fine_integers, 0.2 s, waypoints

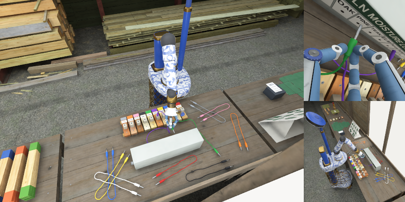R 493 -171 112, 53 -21 -82, -1 -97 25, 5, tips 0 -23 146, 7 1 148, -2 1 145. Base. Camera 1001 -448 1092, -61 18 -77, 31 95 -3
49348,-17088,11192,27864,866,8016,548,0,-2255,14592,724,92,14791,-223,78,14540,0,0,0

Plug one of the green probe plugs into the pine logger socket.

49397,-18076,7541,28080,1185,7451,1884,0,-311,13626,-2175,-1211,12495,2150,-1243,12644,-12,-16,-1
